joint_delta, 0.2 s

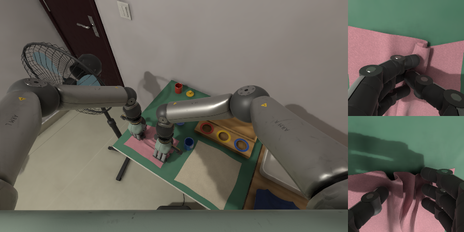R joints 71 -1 -116 72 -58 -6 15, 442 48 20, -7 5 -100, -85 53 9, 42, tips 0 -32 145, 23 28 147, 0 28 147, -23 28 147. L joints 76 23 -119 72 -54 -3 -69, 550 183 25, 1 1 -100, 86 -51 1, 0, tips 0 7 141, 23 7 143, 0 -4 148, -23 0 143. Torso joints 884. Base. Camera 129 1 800, 58 0 -82, 0 -100 0

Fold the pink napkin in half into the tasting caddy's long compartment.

R496497501505500496506498t500502500i500500500m500500500r500500500 L500500500500500501500500t500493497i500500500m500512494r500500500
